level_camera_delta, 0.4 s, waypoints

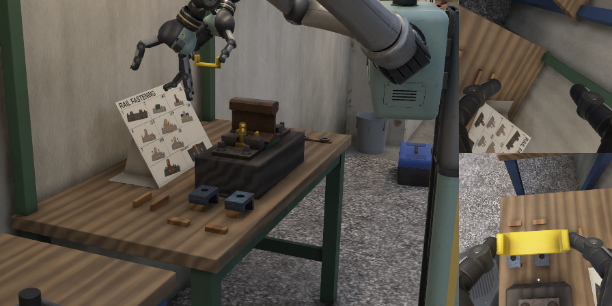R -59 310 1904, -29 73 -62, -91 0 42, 68, tips 0 -46 145, 23 87 141, 0 39 147, -23 78 145. L -183 311 1627, -56 82 8, -83 -56 -6, 72, tips 0 46 145, 23 -102 130, 0 -44 147, -23 -102 129. Base. Camera 752, 0 30 95, 100 0 0

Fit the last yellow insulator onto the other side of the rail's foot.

R567500630500500499485t500511499i500500500m500483497r500500500 L500500500500500500500t500499500i500498499m500500500r500500500 B500500500
